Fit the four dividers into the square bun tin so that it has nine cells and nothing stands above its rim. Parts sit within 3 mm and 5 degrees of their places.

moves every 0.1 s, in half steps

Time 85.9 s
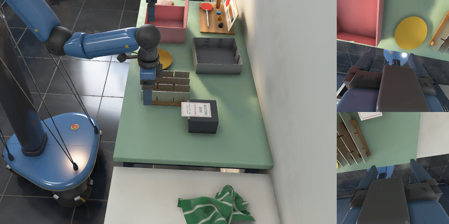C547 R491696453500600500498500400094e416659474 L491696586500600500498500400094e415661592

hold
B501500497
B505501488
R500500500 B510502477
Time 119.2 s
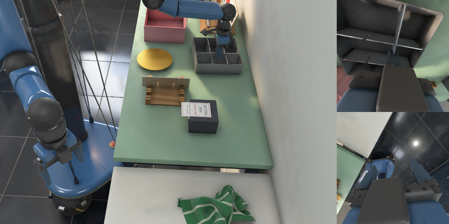C547 R434696373500600500429500429094e395659440 L571734559499600500502500400002e493660558

L500518500
L500510500
hold
L500500500500500498515
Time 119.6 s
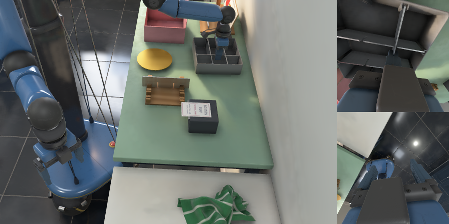C547 R434696373500600500429500429094e395659440 L571736559500600500502500400002e493660558

hold
L500500502500500500500
hold
L500500500
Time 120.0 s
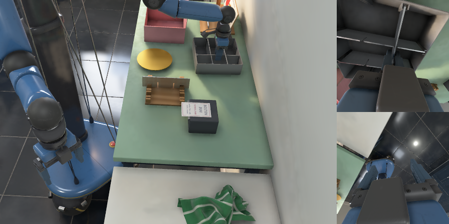C547 R434696373500600500429500429094e395659440 L571736559500600500502500400017e493660558

hold
hold
hold
hold
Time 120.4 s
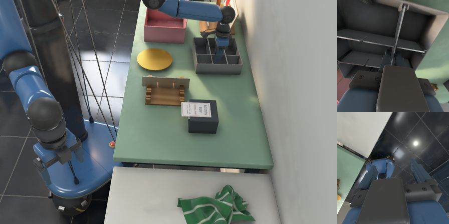C547 R434696373500600500429500429094e395659440 L571736559500600500502500400017e493660558

L500486500500500500511
L500470500
L496448498
L490434494
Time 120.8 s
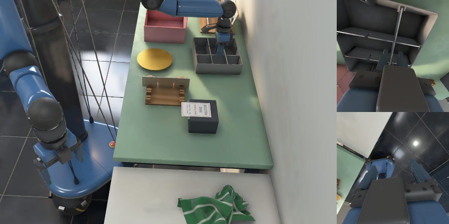C547 R434696373500600500429500429094e395659440 L571727558500600500502500400028e491661558

L471440483
L453456468
L430478453500502500500
L413494442
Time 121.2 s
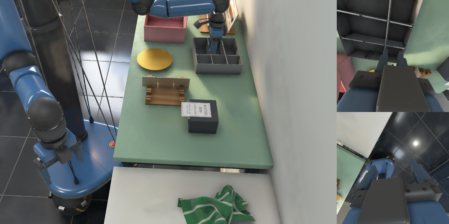C547 R434696373500600500429500429094e395659440 L559719550501600500501500400028e481665556

L405500438500502502500
L403500436
L403500436498502502500
L405502436
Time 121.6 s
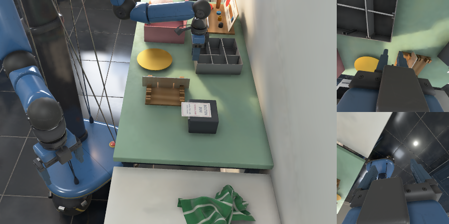C547 R434696373500600500429500429094e395659440 L538719536500600500500500400028e463671554

L405502438500502500500
L405502438500502500500
L407500438
L411500440498502502500
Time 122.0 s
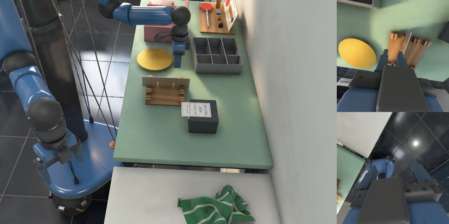C547 R434696373500600500429500429094e395659440 L517719522501600500498500400028e448672557

L424500449
L440502459500502500500
L461502472
L477500483
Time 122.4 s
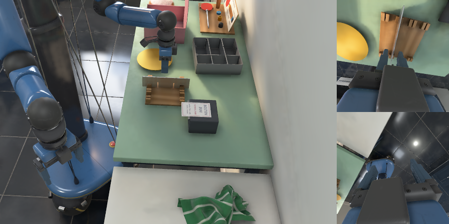C547 R434696373500600500429500429094e395659440 L506719515501600500497500400028e442672561

L490500492498500502500
hold
hold
L506514500500500500489
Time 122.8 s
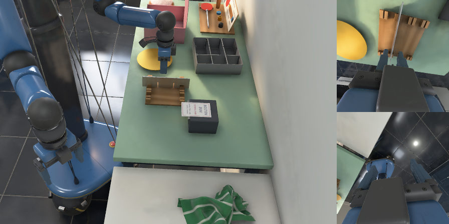C547 R434696373500600500429500429094e395659440 L505720514500600500497500400028e442672562

L512528499
L516538499
L516544497
L510546500
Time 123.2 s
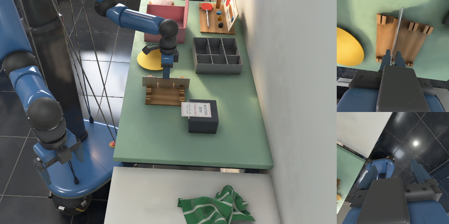C547 R434696373500600500429500429094e395659440 L509729514500600500497500400017e443672560

L502540500
L500530500
L498518500
L498508500
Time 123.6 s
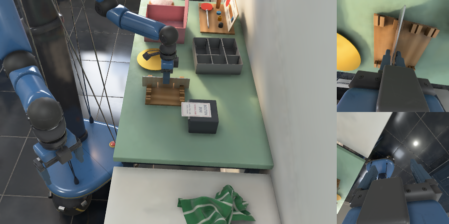C547 R434696373500600500429500429094e395659440 L508735514500600500497500400017e444672560

hold
hold
L500500502500502500483
hold
L500500500
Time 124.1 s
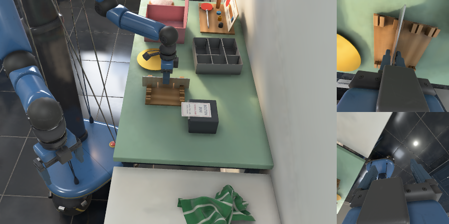C547 R434696373500600500429500429094e395659440 L509735514500600500496500400017e443672560

hold
hold
hold
hold
hold
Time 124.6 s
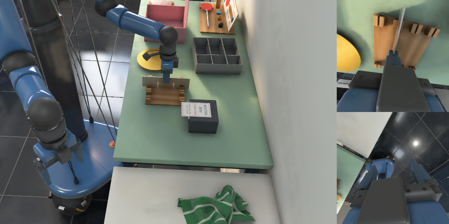C547 R434696373500600500429500429094e395659440 L509735514500600500496500400002e443672560

L500486500
L500470500
L500446500
L500428502
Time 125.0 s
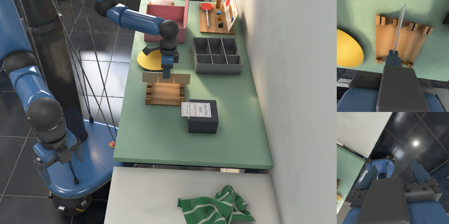C547 R434696373500600500429500429094e395659440 L509726514500600500496500400002e443672560

L506428506
L515442515
L534466535500498500500
L554486554
